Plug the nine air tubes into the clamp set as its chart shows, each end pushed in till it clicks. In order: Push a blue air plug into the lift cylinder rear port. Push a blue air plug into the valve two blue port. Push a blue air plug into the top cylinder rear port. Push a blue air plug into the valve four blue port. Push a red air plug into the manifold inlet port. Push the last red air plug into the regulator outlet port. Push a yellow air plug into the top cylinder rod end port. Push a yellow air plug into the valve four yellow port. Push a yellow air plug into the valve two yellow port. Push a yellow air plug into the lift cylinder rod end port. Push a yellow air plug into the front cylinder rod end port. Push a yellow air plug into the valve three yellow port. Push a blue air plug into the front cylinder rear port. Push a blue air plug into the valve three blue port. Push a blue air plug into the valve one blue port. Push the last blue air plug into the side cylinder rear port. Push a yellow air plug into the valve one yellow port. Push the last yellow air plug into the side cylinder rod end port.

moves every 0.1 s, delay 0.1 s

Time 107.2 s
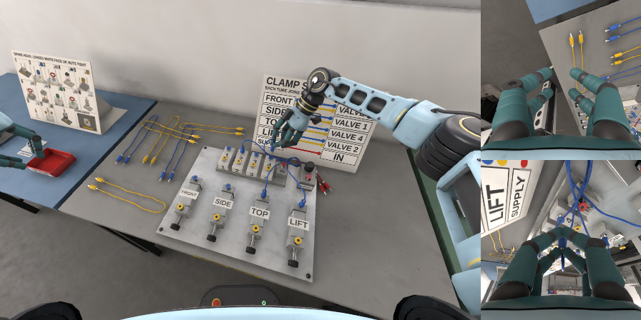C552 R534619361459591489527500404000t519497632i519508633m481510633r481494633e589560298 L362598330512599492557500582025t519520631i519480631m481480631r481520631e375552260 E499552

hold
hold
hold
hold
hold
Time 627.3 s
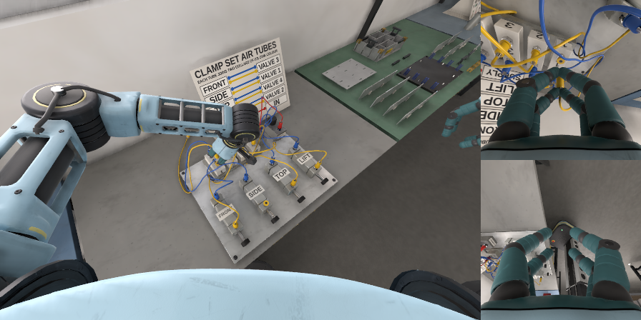C558 R639595325488599492553500415025t519480631i519521631m481520631r481479631e622548256 L483630337466591525442500419000t519503632i519492633m481492632r481504632e429560308 E502557

Lt500491496i500516493m500513494r500489495
Lt500492496i500514493r500490495
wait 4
Lm500512495
hold
hold
Lt500491496m500513494
Li500516493m500514494r500488495
Lr500489495
Li500514494m500512495r500490496
Lr500490495
hold
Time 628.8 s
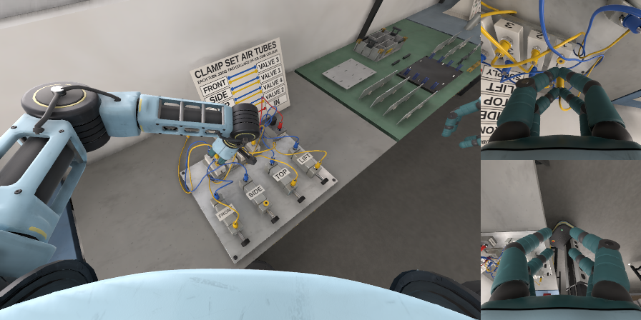C558 R639595325488599492553500415025t519480631i519521631m481520631r481479631e622548256 L483630337466591525442500419000t519503632i519492633m481491633r481504632e429560308 E502557

Li500515493m500513494r500489495
Lt500490495i500517492m500515493r500488494
Lr500487494
Lt500492496i500514493m500512494r500490495
hold
hold
Li500514494
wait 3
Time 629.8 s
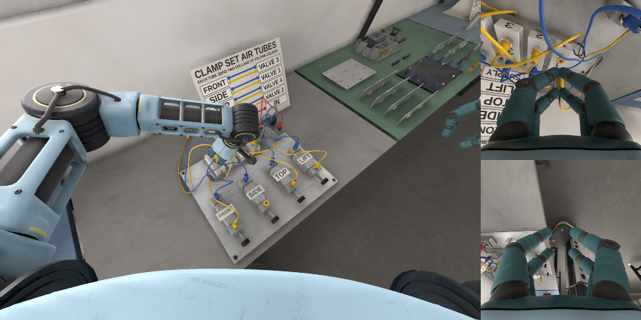C558 R639595325488599492553500415025t519480631i519521631m481520631r481479631e622548256 L483630337466591525442500419000t519503632i519492633m481491632r481504632e429560308 E502557

Li500515494
hold
hold
hold
hold
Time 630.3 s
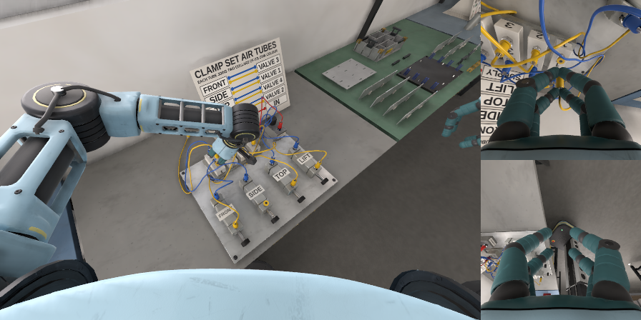C558 R639595325488599492553500415025t519480631i519521631m481520631r481479631e622548256 L483630337466591525442500419000t519503632i519492633m481491632r481504632e429560308 E502557

hold
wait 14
L499503499502500504500
L500508498503500508500
L500511497505500512500
L500512497505500513500
